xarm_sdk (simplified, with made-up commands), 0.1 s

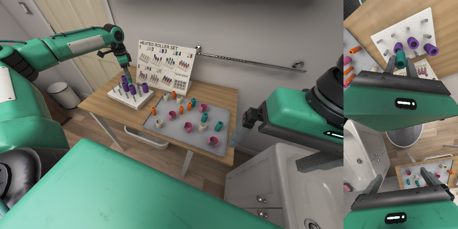R 269 -103 348, 0 1 -100, 0 100 1, 110. L 599 513 176, 0 -1 -100, 64 77 -1, 30. Camera 125 31 559, 59 24 -77, 38 -92 0
right.set_servo_cartesian([269.0, -103.5, 347.6, 179.6, 0.2, 180.0])
right.set_gripper_position(850)
left.set_servo_cartesian([598.8, 513.2, 176.0, -179.5, 0.4, 140.0])
left.set_gripper_position(231)

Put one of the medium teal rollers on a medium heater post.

right.set_servo_cartesian([268.9, -103.9, 347.4, 179.5, 0.2, 180.0])
left.set_servo_cartesian([602.6, 570.6, 177.5, -180.1, 0.2, 140.0])
left.set_gripper_position(193)
